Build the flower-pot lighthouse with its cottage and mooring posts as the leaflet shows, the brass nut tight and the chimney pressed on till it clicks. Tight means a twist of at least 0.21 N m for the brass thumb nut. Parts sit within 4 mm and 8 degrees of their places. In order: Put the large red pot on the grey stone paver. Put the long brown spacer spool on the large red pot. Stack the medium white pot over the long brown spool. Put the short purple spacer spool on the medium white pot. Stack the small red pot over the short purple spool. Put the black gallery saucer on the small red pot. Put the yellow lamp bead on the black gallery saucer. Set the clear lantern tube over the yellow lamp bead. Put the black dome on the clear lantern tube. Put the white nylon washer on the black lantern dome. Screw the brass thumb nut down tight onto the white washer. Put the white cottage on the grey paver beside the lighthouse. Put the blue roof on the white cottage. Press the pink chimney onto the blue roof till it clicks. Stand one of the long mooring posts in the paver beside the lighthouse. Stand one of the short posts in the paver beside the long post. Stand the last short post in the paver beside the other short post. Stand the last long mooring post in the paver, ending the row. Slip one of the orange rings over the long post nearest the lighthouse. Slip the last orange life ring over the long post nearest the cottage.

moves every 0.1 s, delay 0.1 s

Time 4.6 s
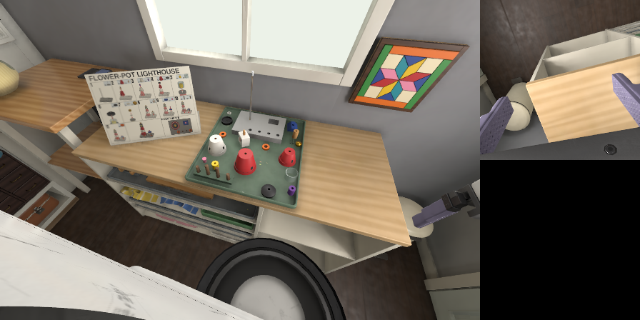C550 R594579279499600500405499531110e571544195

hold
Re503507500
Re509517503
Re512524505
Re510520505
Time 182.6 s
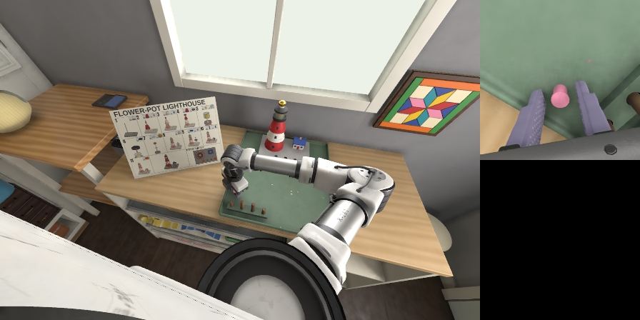C550 R492665345500600500560500420034e572589307

R500500500500500500466
hold
hold
hold
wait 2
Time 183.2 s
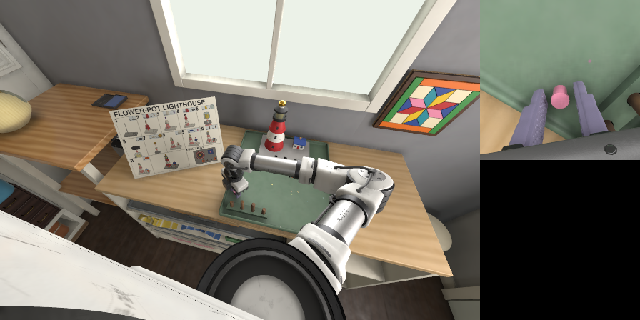C550 R492666345500600500560500420023e572589307

hold
hold
R501499500
R502490501
R506481502
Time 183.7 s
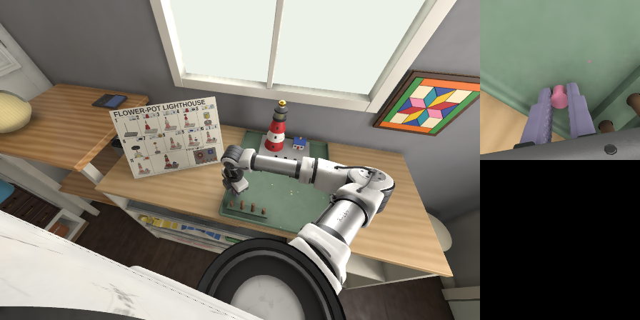C550 R492665345500600500560500420016e572589307

R518476507500501500500
R531475512
R540474515499501500500
R542474516
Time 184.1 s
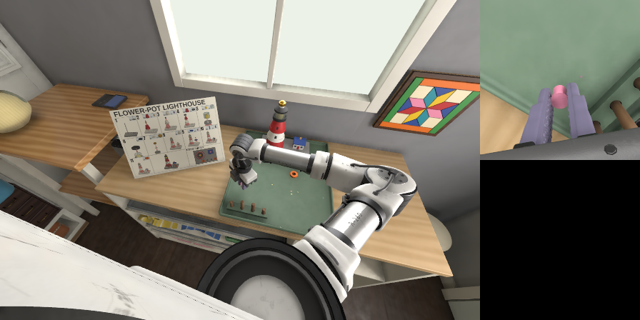C550 R501655349500600500560500420016e577583303

R542474516500501500500
R542475516
R543475516500501500500
R542474516
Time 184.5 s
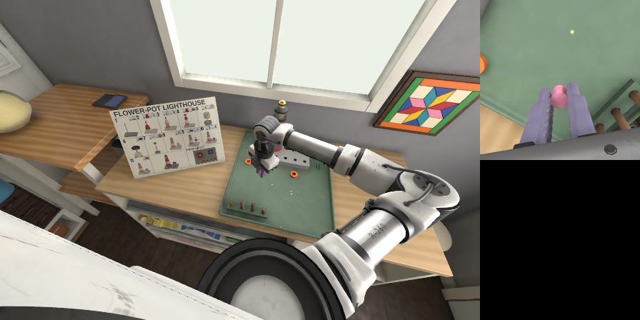C550 R520644356499600500559500419016e583575294

R542474517500502499500e507490487
R542475517
R542477519
R542480523500501500500
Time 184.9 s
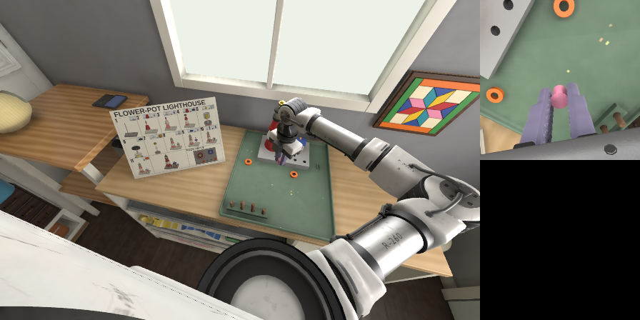C550 R538633364500600500557500418016e586570288

R540485528
R538489532500501500500
R534496537500502499500
R530503541501502499500
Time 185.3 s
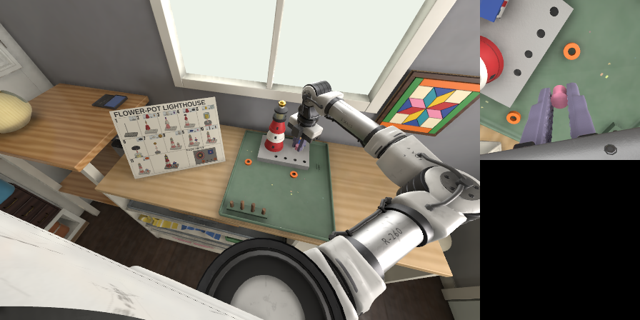C550 R555627376499600499556500417016e585567290

R524512544
R519518545501501499500
R512521544
R507523540501501499500
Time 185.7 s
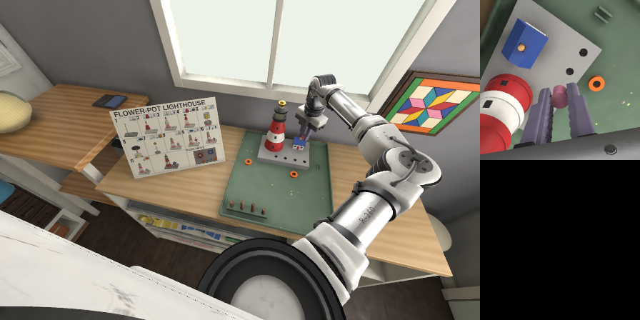C550 R565633395500600499554500416016e577569304

R503519530
R501514520501501500500
R500507511
R500503504
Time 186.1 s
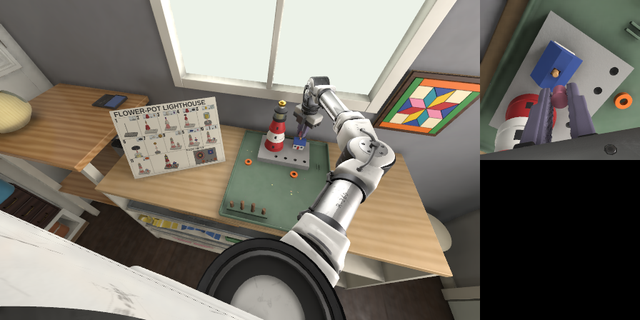C550 R566640406499600500553500415016e567574316

R500501501500500499500
hold
R500501500
R504504501
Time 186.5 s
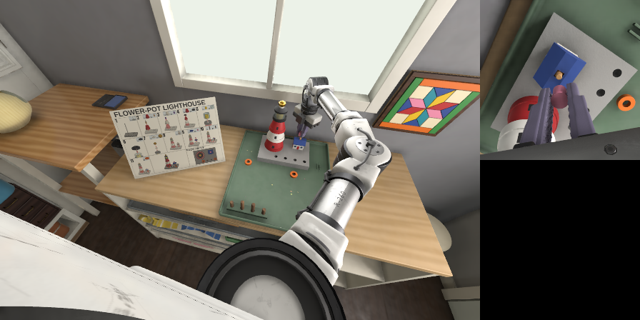C550 R566640407500600500553500415016e565574317

R507508503
R505509503
R502508502
R501507501
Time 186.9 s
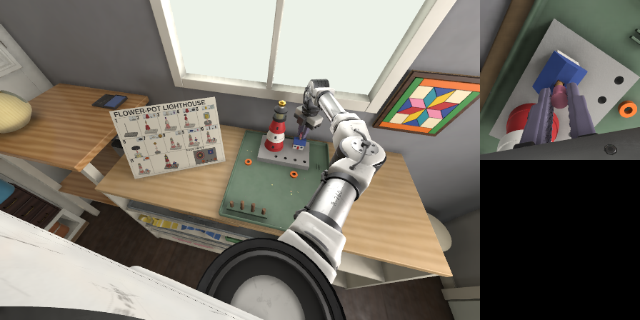C550 R568643408500600500553500415016e564576318

R501507500
R500507500
R500507500
R500508500
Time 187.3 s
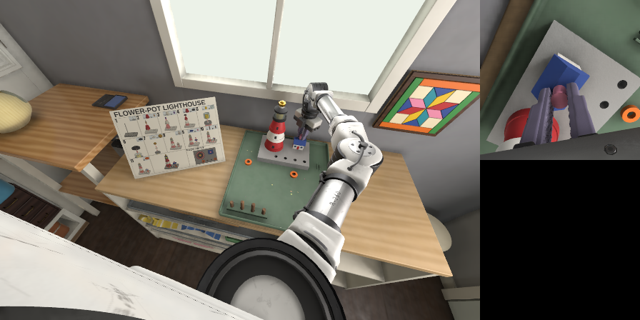C550 R568646408500600500553500415016e564577318

R500509500
R500509500
hold
R500505500
R500502500
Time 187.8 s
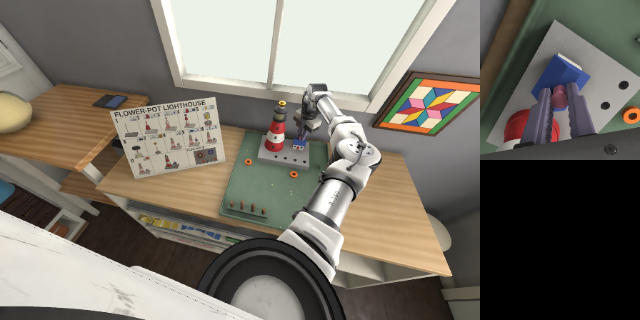C550 R568647409500600500553500415016e563578319

R500498500
R500496500
R500495500
hold
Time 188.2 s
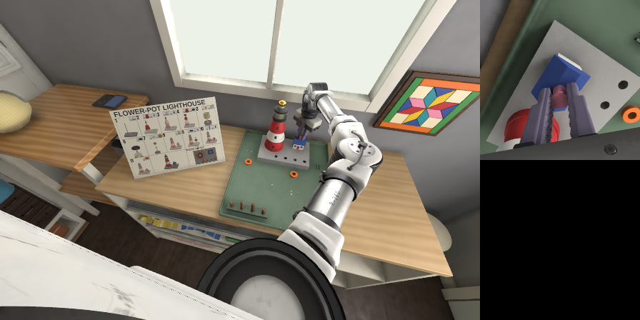C550 R568646408500600500553500415016e563577318

hold
hold
R500502500
R500504500
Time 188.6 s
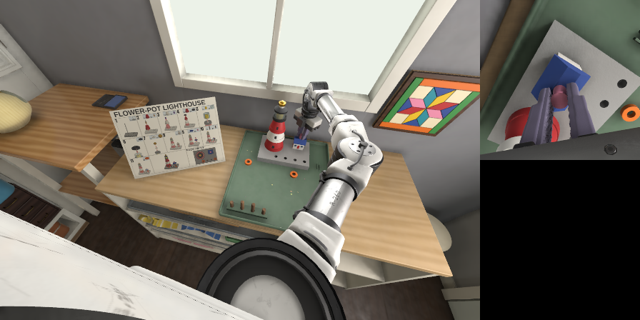C550 R568645408500600500553500415016e563577318

R500504500
R500502500500500500510
R500500499
hold
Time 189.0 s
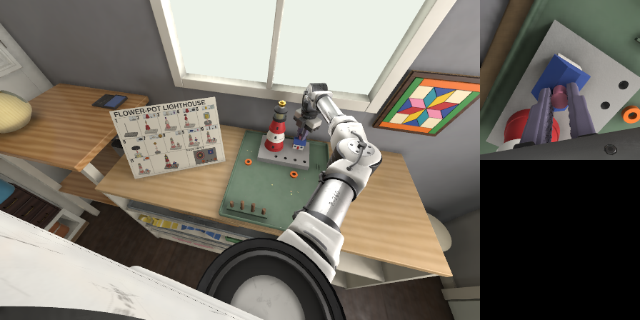C550 R568646408500600500553500415016e563577318

hold
hold
hold
R500498500
R500489500
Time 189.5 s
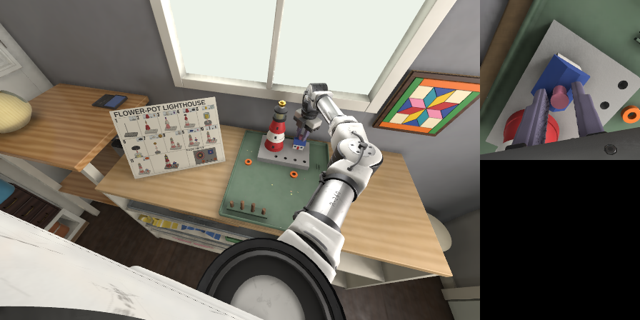C550 R568646408500600500553500415026e564577318

R501479498500499500500
R505477492501494499500
R508480485503487497503
R506485476503483495500
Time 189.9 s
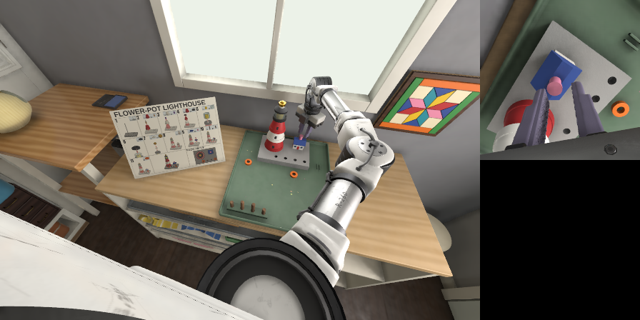C550 R570638406501600501558500419026e566574316

R500489470503483496500
R492495469504483497500
R486499471505483499500
R485501477505483501500
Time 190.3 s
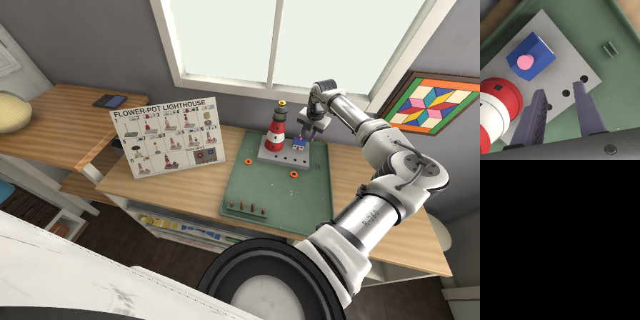C550 R568634394506599509577501437029e579569301

R487501484506483502500e515509473
R487502486506483503500
R487502486506482503500
R486501485507482503500
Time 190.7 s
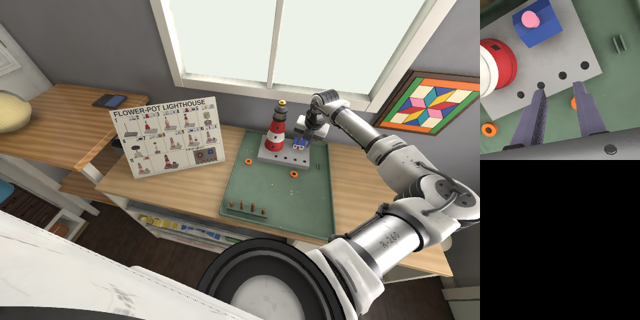C550 R562634386500598519591508459029e586572289

R485502484507483503500
R484503483507483502500
R483503482506482502500
R482503481506482503500
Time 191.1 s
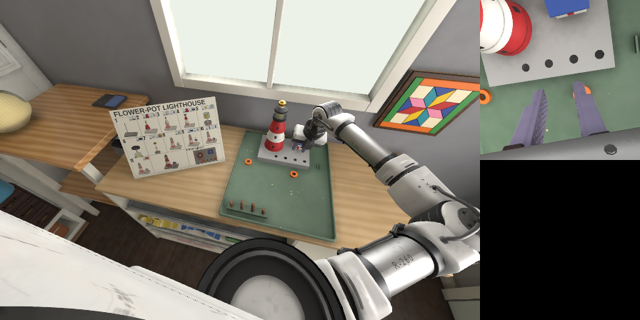C550 R556635379490595528598514485029e590576278

R481503480506482503500
R480503479507483503500
R480503478507483503500
R479503478506482502500
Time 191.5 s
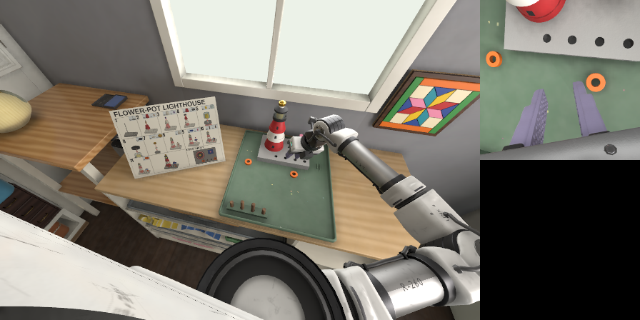C550 R547636370478592534597519512029e593581267

R479503478506482502500
R479504478506482503500
R479503478506482503500
R479503478507483503500
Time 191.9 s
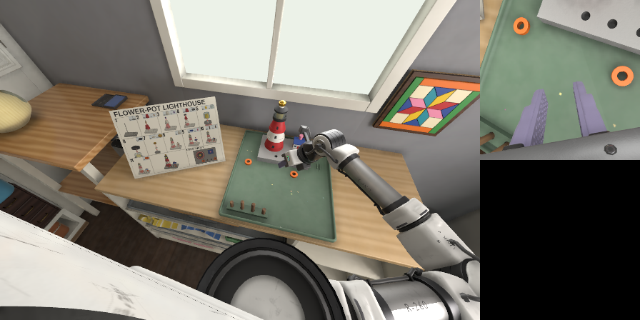C550 R538637360466587535590519540029e593586257

R479503477507483503500
R479503477506482502500
R479503477506482502500
R479503477506482503500
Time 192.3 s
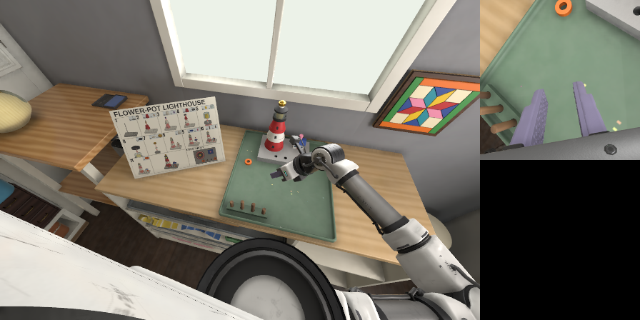C550 R529638350454582534576516564029e592592248

R479503476506482503500
R479503476507482503500
R479503477507482502500e493516486
R479503477506483502500
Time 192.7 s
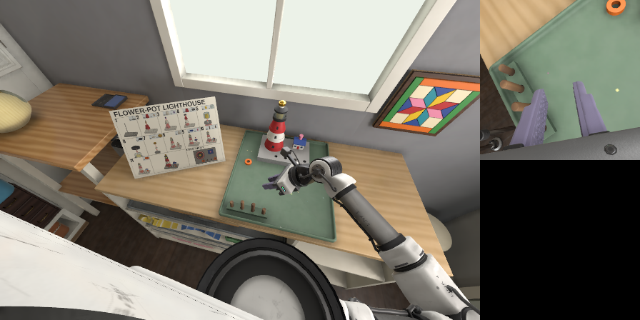C550 R520639340443577528555511583029e590598241

R479503476506483503500
R480503476506483503500
R482502479506484502500
R486502483504487501500
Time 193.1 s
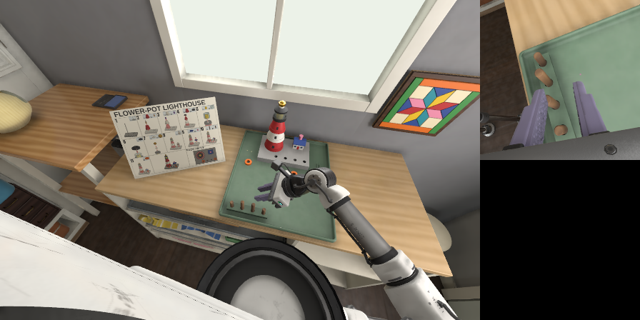C550 R512640330434572520533503594029e587604236

R491502488503491501500
R495501494
hold
hold
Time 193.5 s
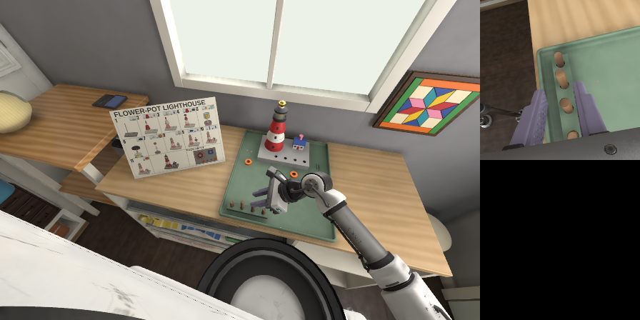C550 R508641326431571516522500597029e586605234

hold
R499511501
R497521501
R498526501
R500526501
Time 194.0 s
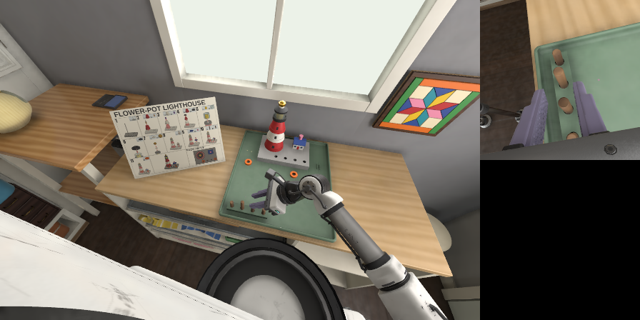C550 R507645326431571516523500597029e586607234

R500521500e495510499
R500514499e496508499
R500507499
hold
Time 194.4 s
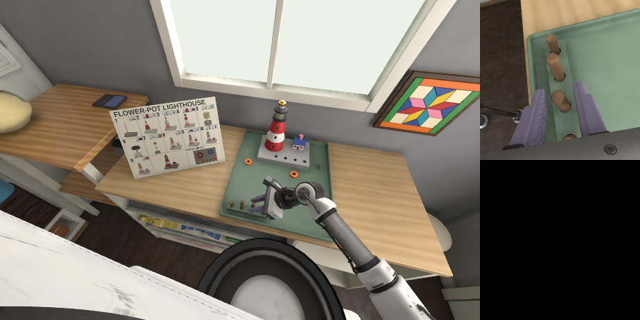C550 R507654326431571516523500597029e584611234

hold
R500500500500499500470
hold
hold
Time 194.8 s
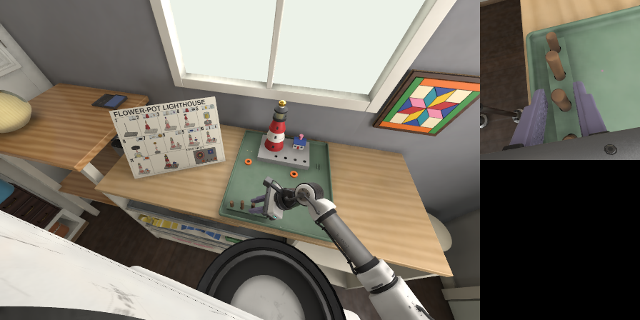C550 R507654326431571516522500598029e584611234

hold
hold
hold
R500498501
